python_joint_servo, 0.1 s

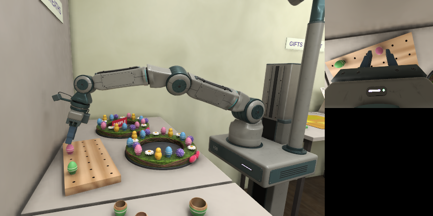R joints 3 65 -25 37 27 63 -11, 823 -137 89, 30 -4 -95, -13 -99 0, 40. Torso joints 465. Base. Camera 753 641 358, -37 -91 -19, -93 37 3
arm.servo_j([0.048, 1.134, -0.443, 0.654, 0.468, 1.106, -0.200])
arm.gripper.move(0.040)
torso.move(0.465)
base.move(0.000, 0.000, 0.000)

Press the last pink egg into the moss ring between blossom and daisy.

arm.servo_j([0.055, 1.150, -0.440, 0.628, 0.468, 1.108, -0.203])
